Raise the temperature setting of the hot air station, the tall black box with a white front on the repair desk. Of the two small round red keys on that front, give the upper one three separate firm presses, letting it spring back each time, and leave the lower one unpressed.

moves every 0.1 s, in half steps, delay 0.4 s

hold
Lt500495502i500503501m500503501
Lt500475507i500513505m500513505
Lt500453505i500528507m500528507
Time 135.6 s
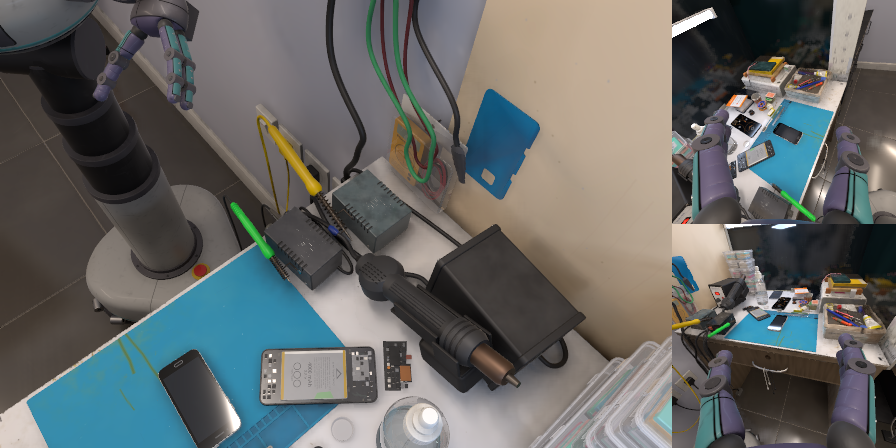C559 R377616332580524445443497418083t500450596i508549597m492549597e303569370 L458582333479543412412531536083t500550596i508451597m492451597e422533382

Lt500438493i500536505m500536505
Lt500446484i500532502m500532502
hold
Lt500489493i500508499m500508499
Lt500496497i500508498m500508498
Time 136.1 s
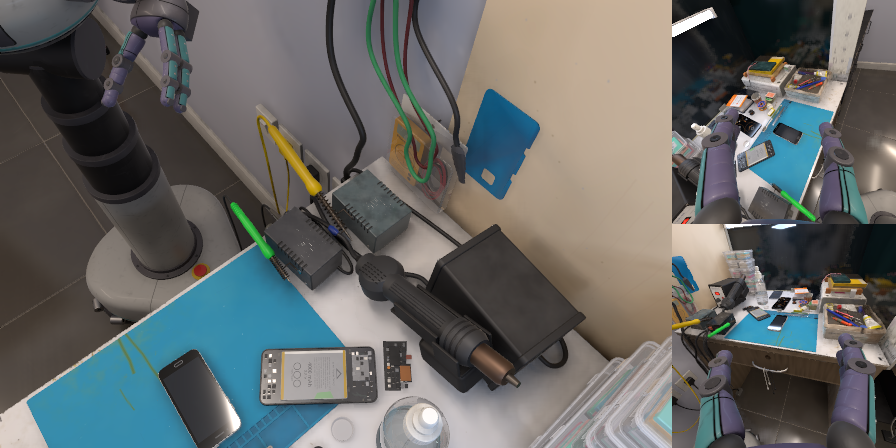C559 R377616332580524445443497418083t500450596i508549597m492549597e303569370 L458582333479543412412531536056t500528603i508462601m492462601e422533382

Lt500497498i500510494m500510494
Lt500504500i500509482m500509482
Lt500510501i500507471m500507471
Lt500511501i500501474m500501474
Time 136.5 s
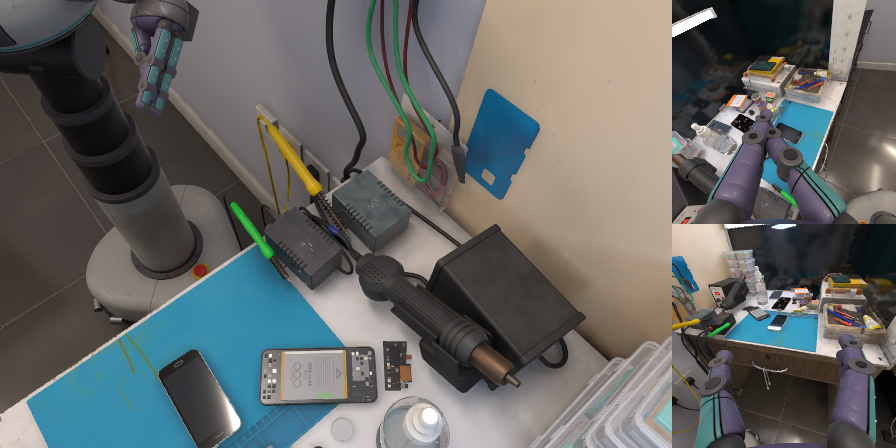C559 R377615332580524445443497418083t500450596i508549597m492549597e303569370 L458582333479543412412531536000t500486595i508485604m492485604e422533382

Lt500511502i500496483m500496483
Lt500514506i500499490m500499490
Li500499496m500499496
Lt500504501i500500497m500500497
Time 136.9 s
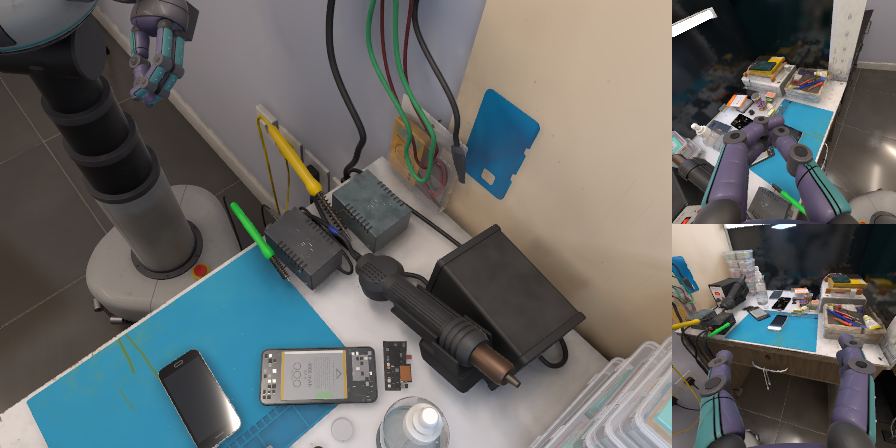C559 R377615332580524445443497418083t500450596i508549597m492549597e303569370 L458582333479543412412531536000t500488594i508496590m492496590e422533382

L511506499501496502500t500501500e506502486
L530516497502488504500t500501501i500500498m500500498e516506465
L552530492505480506500e535508454
L572542492506474508500e555510453
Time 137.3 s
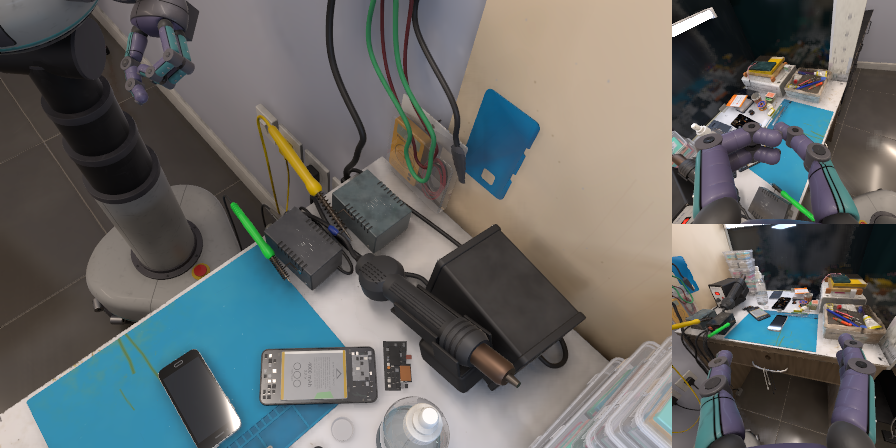C559 R377615332580524445443497418083t500450596i508549597m492549597e303569370 L458582333479543412412531536000t500498595i508493574m492493574e422533382

L581550493507468510500
L581552496507466510500
L579554497507466510500
L577556498507468510500
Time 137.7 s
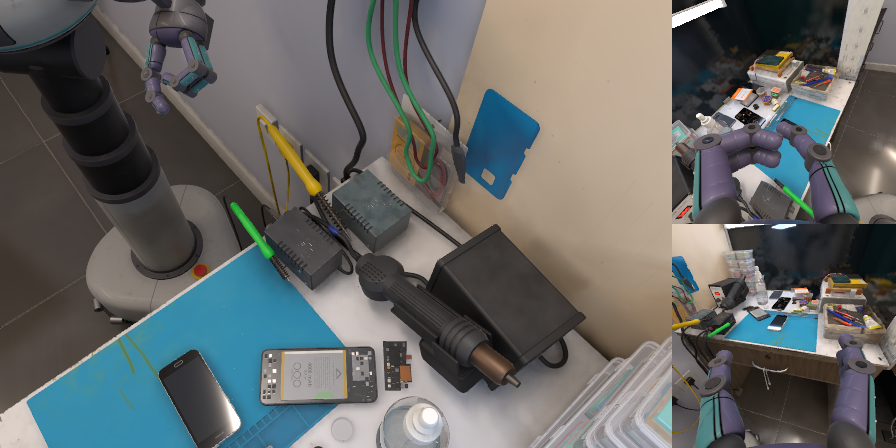C559 R377616332580524445443497418083t500450596i508549597m492549597e303569370 L465585332485545412408527530000t500500596i508493571m492493571e426534376

L574558501504466509500
L573560504504466509500
L572562505504466509500
L569564504504466507500
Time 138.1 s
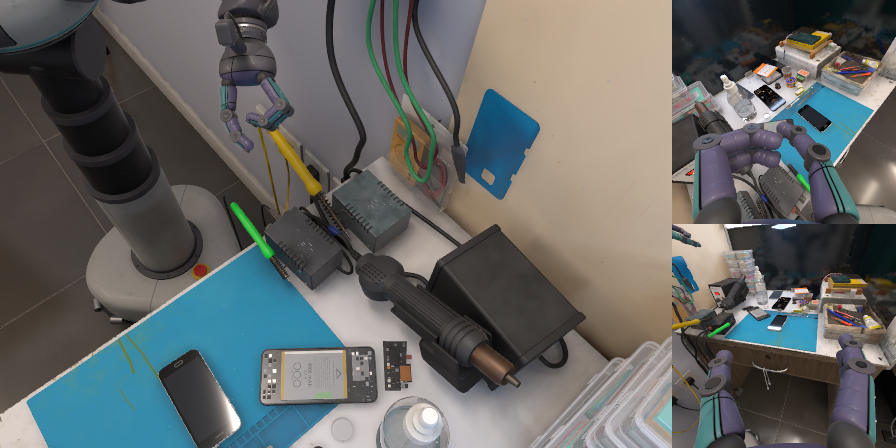C559 R377616332580524445443497418083t500450596i508549597m492549597e303569370 L480595331501548412403520510000t500500596i508493571m492493571e441538367

L567566505504466507500
L566566508504466507500
L565568506503464505500
L564568504502464504500
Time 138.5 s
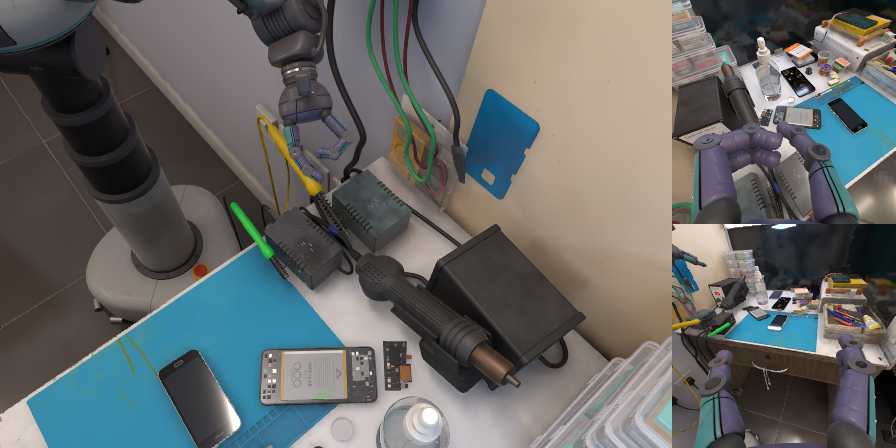C559 R377616332580524445443497418083t500450596i508549597m492549597e303569370 L499611332521553418402512483000t500500596i508493571m492493571e455546361

L559564502500468504500
L551556499499472503500
L539544498500478500500
L528530497500486500500
